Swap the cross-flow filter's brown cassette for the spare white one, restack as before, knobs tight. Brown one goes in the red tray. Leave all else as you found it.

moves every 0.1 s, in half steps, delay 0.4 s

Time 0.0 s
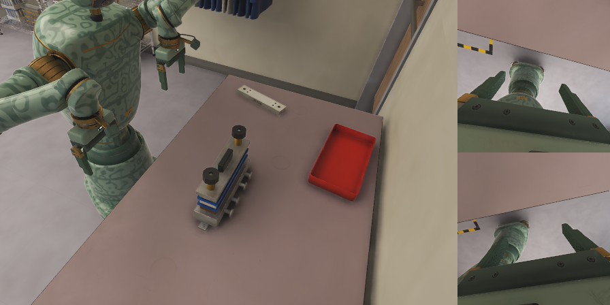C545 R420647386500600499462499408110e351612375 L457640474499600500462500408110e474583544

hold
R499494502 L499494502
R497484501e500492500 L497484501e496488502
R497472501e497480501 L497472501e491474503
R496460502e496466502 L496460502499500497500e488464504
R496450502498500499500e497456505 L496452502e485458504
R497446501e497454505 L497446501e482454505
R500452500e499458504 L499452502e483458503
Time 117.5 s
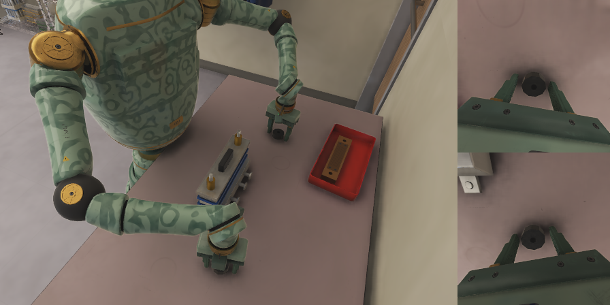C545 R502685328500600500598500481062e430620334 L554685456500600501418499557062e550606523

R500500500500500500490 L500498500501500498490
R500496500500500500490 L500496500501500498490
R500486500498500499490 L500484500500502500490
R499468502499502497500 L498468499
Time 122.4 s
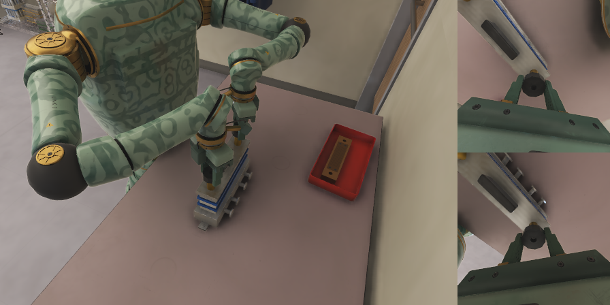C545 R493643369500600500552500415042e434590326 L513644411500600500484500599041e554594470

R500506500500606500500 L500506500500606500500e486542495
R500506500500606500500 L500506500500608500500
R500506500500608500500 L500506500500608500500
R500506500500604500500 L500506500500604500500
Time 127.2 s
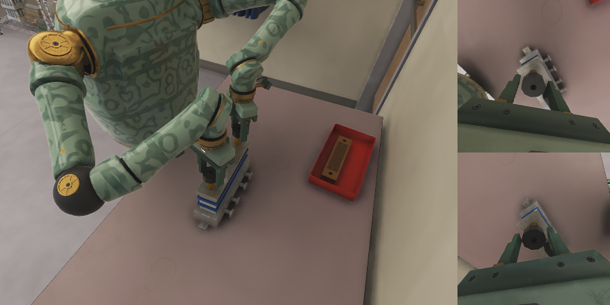C545 R494644369501600501429500570053e434611331 L512644410500600499539500408053e548557465

R500500500500500500460 L501498498498500499460
R500500500500502500490 L501498498498502499490
R500500500498504499490 L501498498498506499490
R498500499500524500490 L501500498498524499490
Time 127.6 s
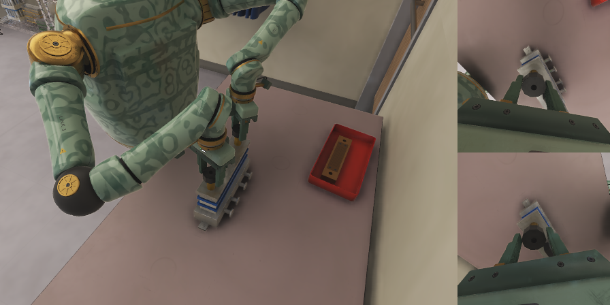C545 R494644369501600501428500570043e434611331 L512644410499600500540500408043e548557465

R498500499499548502500 L500500500500548500500
R498500499499578502500 L500500500500578500500
R498500499499600502500 L500500500500600500500
R498500499499608502500 L499500497499608502500
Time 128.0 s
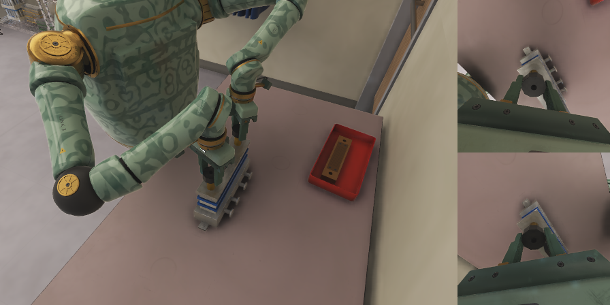C545 R494644369501600501431500572042e434611331 L512644410499600500536500407043e548557465

R498500499499610502500e501468491 L499500497499608502500
R498500499502610501500 L499500497500610500500
R497500501502610501500 L499500497500610500500
R499500502502608501500 L499500497500608500500
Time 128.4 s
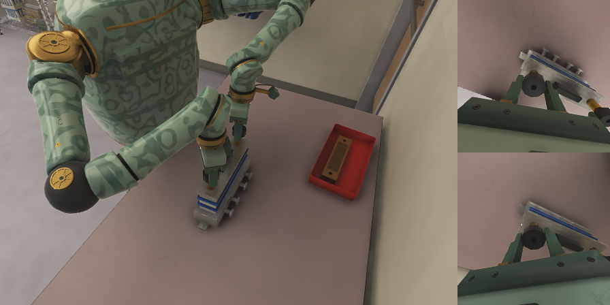C545 R494644369501600500486500599042e434605329 L512644411500600500474500403043e550562466

R499498502502610501500 L499500497500610500500
R499498502502610501500 L499500497500610500500
R499498502502608501500e501478498 L499500497500608500500
R499498502502610501500 L497500498500610500500e503542502
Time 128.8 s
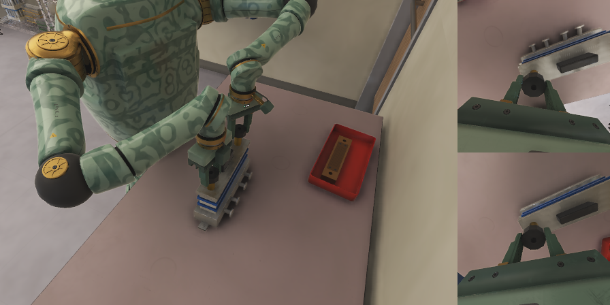C545 R494644369501600500564500577042e434598327 L513644411500600499411499454043e552570468

R499498502503610499500 L497500498500610500500
R499498502503610499500 L497500498500610500500
R499498502503610499500 L497500498500610500500
R499498502501608498500 L497498498500610500500
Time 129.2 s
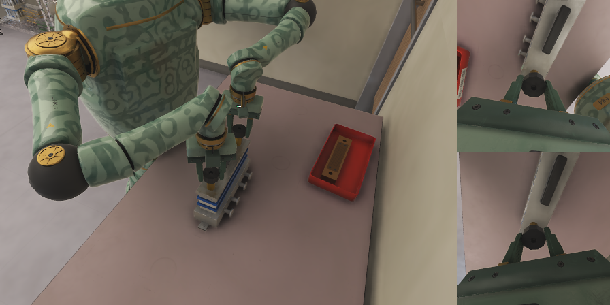C545 R494644369501600499600500504042e434591327 L513644411499600499406500535043e554577469

R499498502501608498500 L497498498500610500500e498540499
R499498502501610498500 L497498498500610500500
R499498502501610498500 L496498499500608500500
R499498502499610497500 L496498499498610499500
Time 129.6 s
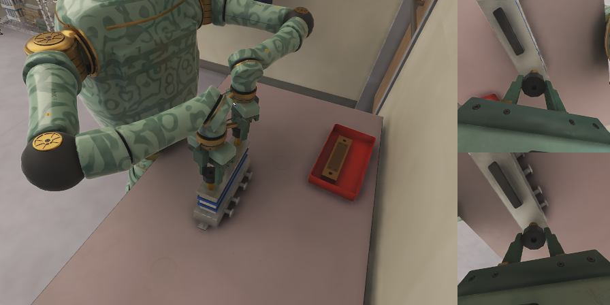C545 R494644369500600499570500428042e435585326 L513645411499600500463500593043e554586470

R499498502499608497500 L496498499498610499500e491538499
R499498502499610497500 L497498501498610499500
R499496502498608499500 L497498501498608499500
R499496502498608499500 L497498501498610499500e489540498
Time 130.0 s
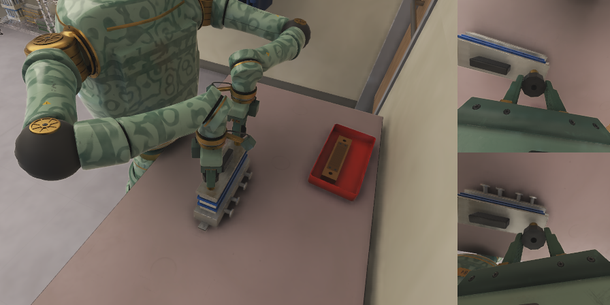C545 R494644369499600500494500400042e435578327 L513645411499600500543501590043e554593470

R499496502498606499500 L497498501498608499500
R499496502498588499500 L497498501498588499500
R499496502498562499500 L497498501498562499500
R499496502497534501500 L497498501497534501500
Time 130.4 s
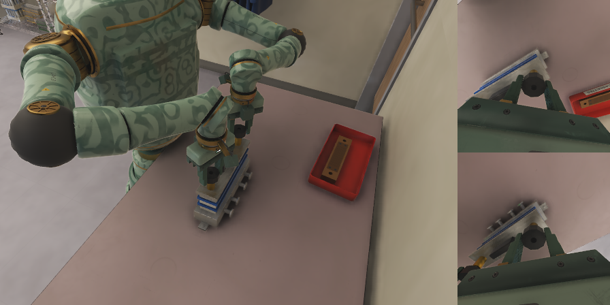C545 R494644369500600500416500445042e436570328 L513645411499600501598501519043e551603470

hold
hold
hold
hold
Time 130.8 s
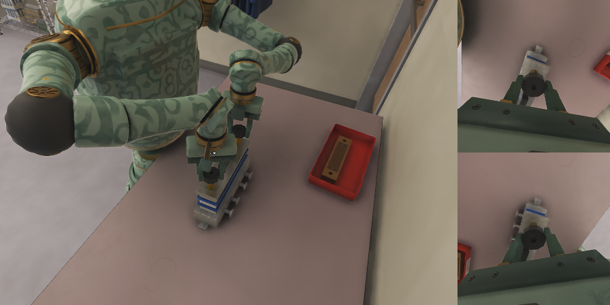C545 R494644369500600500400500492042e437566329 L513645411499600501595501470043e550608470

R499496502497500501512 L499498502498500499511
hold
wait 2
R498500499500486500500 L498500499499486502500
R498500499500464500500e496516492 L498500499499464502500
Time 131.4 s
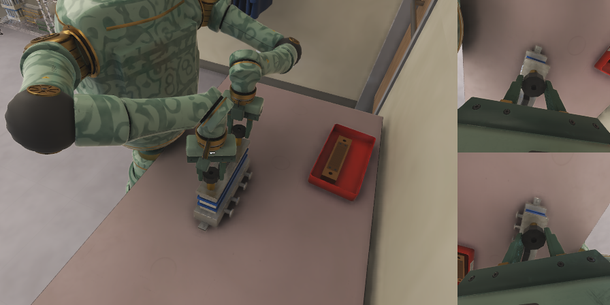C545 R494644369500600500400500492045e437566329 L513645411499600501595501469053e550608470

R500500500500438500500 L500500500500438500500e504484498
R500500500500412500500 L499498502500412500500
R499500502500396500500 L499498502500396500500
R499500502500390500500 L500498500500390500500e508464498
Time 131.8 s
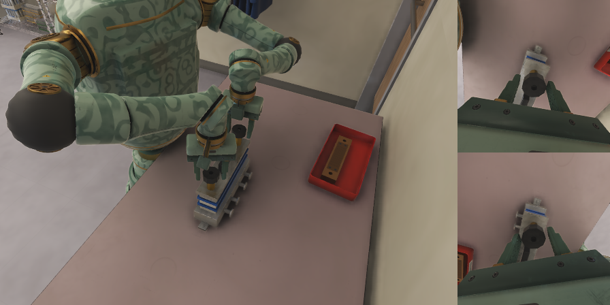C545 R494644369500600499401500488054e437566329 L513645411499600500596501473054e550608470

R500498500500390500500 L500498500499390502500
R498500499500390500500 L500498500499390502500
R499500502499392502500 L499498502502392501500
R499500502499392502500 L497500501502390501500e504468498
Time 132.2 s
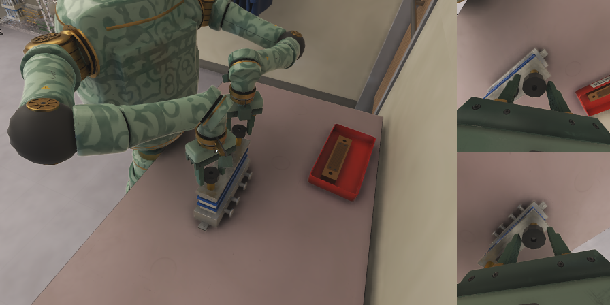C545 R494644369500600499426500433054e436572328 L512645411499600500594501534054e552601470

R499500502500390500500 L498500499500390500500
R500500500500390500500e497536498 L500498500500392500500
R500498500500390500500 L499498502499390502500
R500498500500392500500 L499498502501390503500
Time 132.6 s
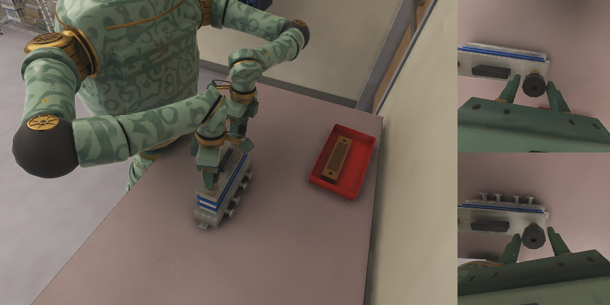C545 R494644369500600499500499400054e435578327 L513645411499600500538501592054e554593470

R499500502500392500500 L499498502502392501500e499468497
R497500501499390502500 L500498500500390500500
R498500499500390500500 L498500499500392500500
R500500500500390500500 L497498501502390501500
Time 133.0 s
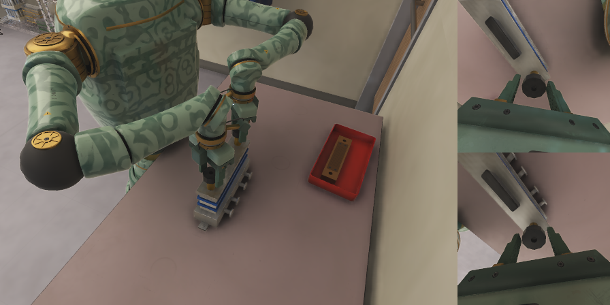C545 R494644369500600500581500441054e434586326 L512645411499600499448500585054e554584470

R499500502500390500500 L499498502501390503500
R499500502500390500500e501536506 L500498500499390502500e496470499
R499498502500390500500 L499500502500390500500
R500498500500390500500 L499498502500390500500
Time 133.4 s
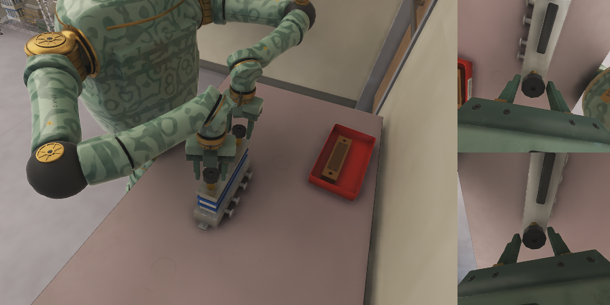C545 R494644369500600500599500510054e434591326 L512645410499600499404500529054e554578469

R500500500500392500500 L500498500500390500500
R499500502500390500500 L500498500501390503500e490472493
R499500502500390500500 L500498500501392503500
R500500500500392500500e501538513 L499498502500392500500
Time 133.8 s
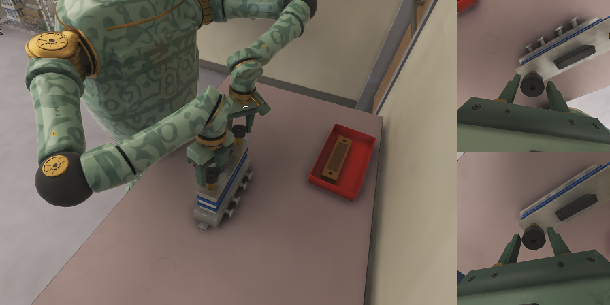C545 R493644369500600500559500580054e434598327 L512645410499600499414499448054e552571468

R499500502500404500500 L497500501500402500500
R499500502500426500500 L497498501500424500500
R500500500500452500500 L499498502500452500500
R500498500500478500500 L500500500500480500500
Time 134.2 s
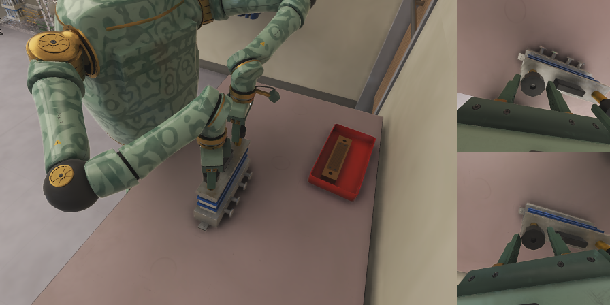C545 R494644369500600500480500598054e434604329 L512644410498600499480499402054e550563467

L500500500
hold
R499500502
hold
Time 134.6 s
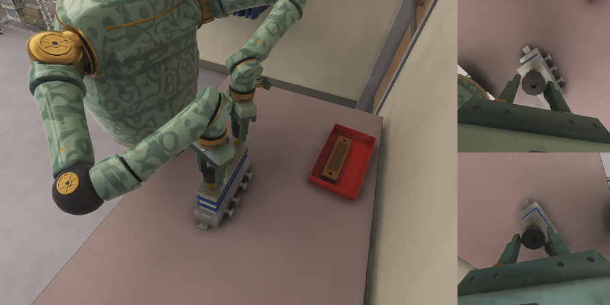C545 R494644369500600500430500571054e435610331 L512644410499600499538499407054e547556465

R500500500500502500460 L500498500500500500460
R500500500500500500460 L500498500500500500460
R499498502498500499460 L500498500500500500460
L500500500500500500490
R500500500 L500500500500500500490
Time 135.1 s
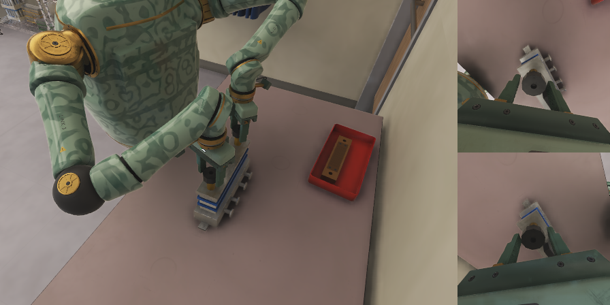C545 R494644369500600500428500570054e435610331 L512644410499600499539499408054e547556465

L500500500500500500490
R499500502502500501490
R499500502502500501490
R499500502502504501490 L500500500500504500500
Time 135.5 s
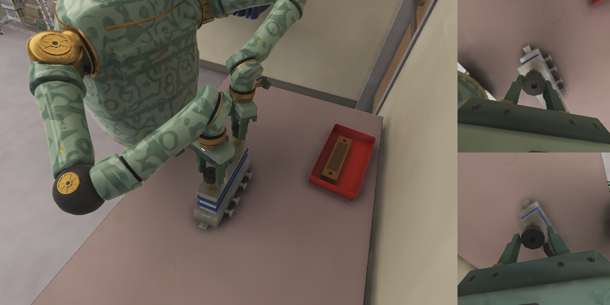C545 R494644369501600499429501570054e435609331 L512644410499600499539499408042e547556465

R499500502502524501500 L500500500500524500500
R499500502502548501500 L500500500500548500500
R499500502503576499500e497482493 L500500500500578500500
R499502502503598499500 L501500498498600499500
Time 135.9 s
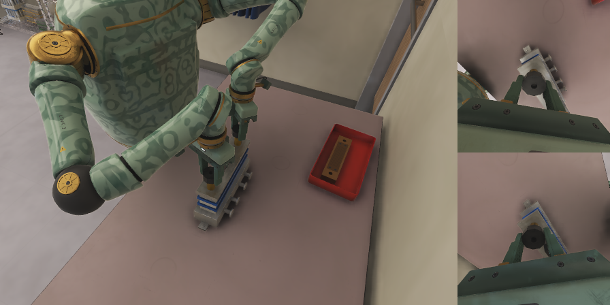C545 R494644369501600499429501570041e435609331 L512644410499600499539500408042e547556465

R499502502503608499500 L501500498498608499500
R499502502501610498500 L501500498498610499500
R499502502501610498500e496476492 L501500496498612499500e514544507
R499502502502610497500 L501500496498612499500
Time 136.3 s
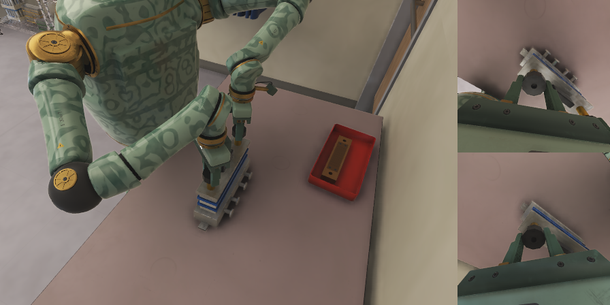C545 R494644369500600499466501594041e435606330 L512644411499600499495499400042e549560466

R499502502501610496500 L501500496498612499500
R499502502499610497500 L499500494498610499500
R499502502499610497500 L499500494497612501500
R499502502499610497500 L497500493497612501500
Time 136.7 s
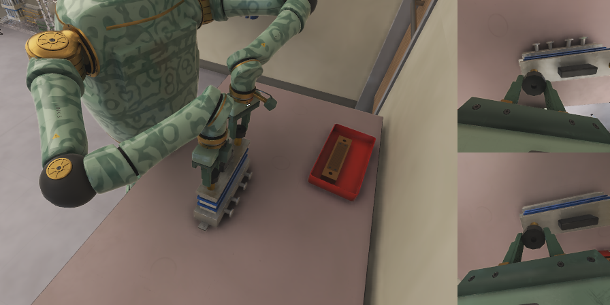C545 R494644369499600499556501583041e434598328 L512644411499600500417499444042e552570468

R499502502498610496500e499480497 L497500493497610501500
R499502502498610496500 L495500494497610501500
R499502502498610496500 L495500494497612501500e502544501
R499502502497610498500 L493500495497612501500e501546503
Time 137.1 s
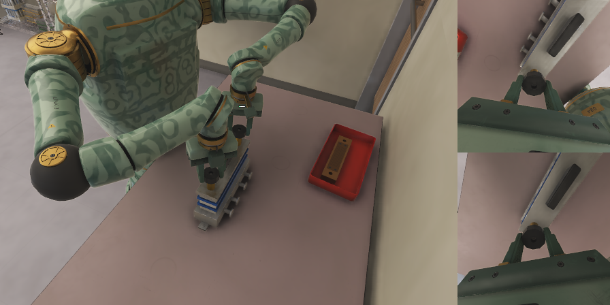C545 R494644369499600500597501524041e434592327 L513644411499600500401499514042e554576469

R499502502497608498500 L493500495497610501500e499542502
R499502502497608498500 L492502497499612502500e497540501
R499502502496608499500 L492502497499610502500e496540499
R499502502496610499500 L491502499499612502500e496540499
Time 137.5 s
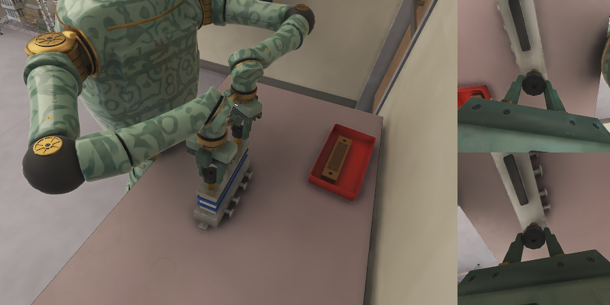C545 R494644369499600501583501444041e434587326 L513645411500600500444500583042e554583470

R499502502496610499500 L493502500499612502500e494538498
R499502502497608501500 L493502500499610502500
R499502502497608501500 L493502503499610502500
R499502502496610502500 L493502503499612502500e490544500
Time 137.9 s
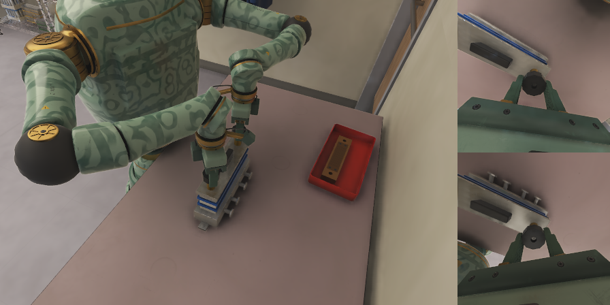C545 R494644369501600501504501400041e434579326 L513645411500600500534500594042e554593470

R499502502499610502500 L495502504500612500500
R499502502499606502500 L497502505500608500500
R499502502499586502500 L497502505500588500500e488536499
R499502502501564503500 L499502504500566500500
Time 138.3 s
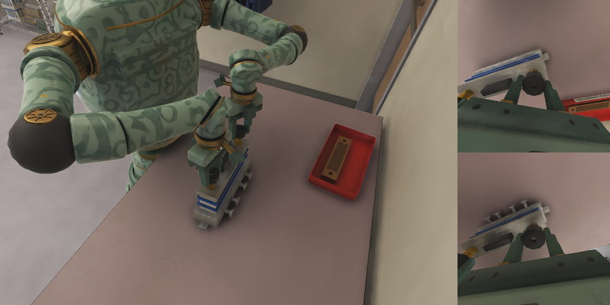C545 R494644369501600501437501422041e435574327 L513645410500600500587500549042e553598470

R499502502501534503500 L499502504500536500500
L501502506500512500500
hold
R499502502501500503500
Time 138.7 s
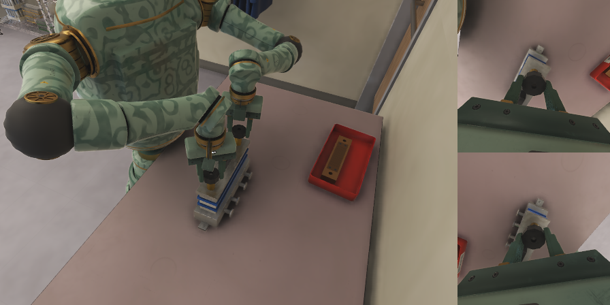C545 R494644368502600499401502487041e436567329 L513645410499600500597500474042e550608470

hold
hold
R499502502501498503513 L501502506500502500512
hold
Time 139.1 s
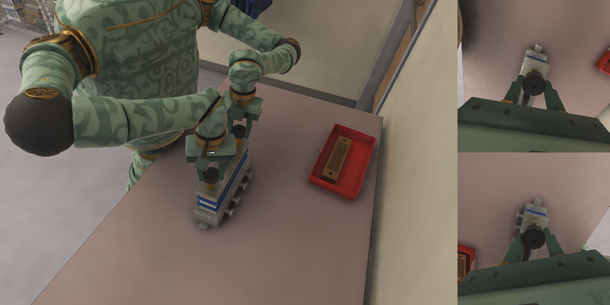C545 R494644368502600499400502492041e436567329 L513645411499600500595500470042e550608470

L501502506500500500500
hold
R498500499500496500500 L498498499500496500500
R498500499500476500500 L498498499500476500500
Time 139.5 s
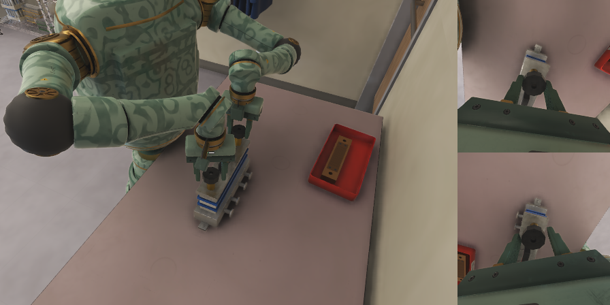C545 R494644369501600500400501492054e436567329 L513645411499600500595501469054e550608470

R499498502500452500500 L497500501500452500500
R501498503500424500500 L499500502500424500500
R499500502500400500500 L500498500500402500500e509470501
R500500500500392500500 L500498500499392502500
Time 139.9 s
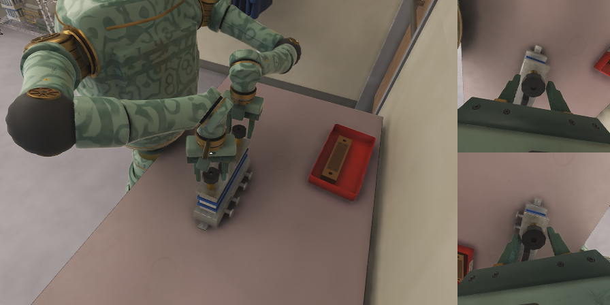C545 R494645368501600500401500489054e437567329 L513645411499600500596501473054e550608470

R500500500498392499500 L497500501501390503500
R500500500498390499500e496534495 L499500502502390501500
R499500502499390502500 L499498502500392500500e506468499
R497500501499390502500 L498498499500390500500
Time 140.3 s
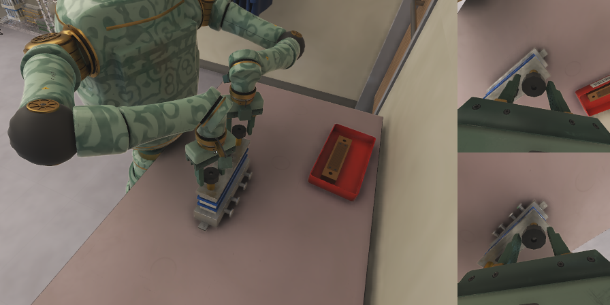C545 R494644369501600500426500433054e436571328 L513645411499600500594501534054e552603470

R500500500500390500500 L500498500500390500500
R500498500500390500500 L499498502500390500500
R500498500500390500500 L499500502502390501500e503470499
R499500502498392499500 L499500502502392501500
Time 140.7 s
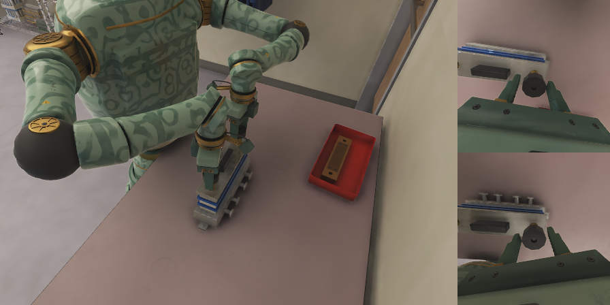C545 R494644369500600500511500401054e435580326 L513645411499600500528501596054e554593470

R499500502498392499500 L497498501500392500500
R499500502500390500500 L498498499500390500500
R498500499499392502500e499534502 L500498500499392502500e498470499
R500500500499392502500 L500498500499392502500
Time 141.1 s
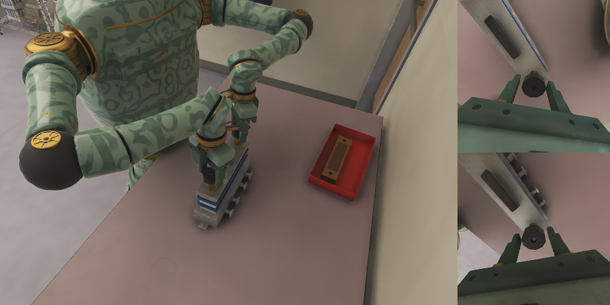C545 R494644369501600500581499441054e434586326 L513645411499600500448500585054e554585470

R502500501500390500500 L499498502500390500500
R499498502500390500500 L499498502502390501500
R497498501498390499500 L498498499502390501500e495468497
R499500502498390499500 L500498500500390500500
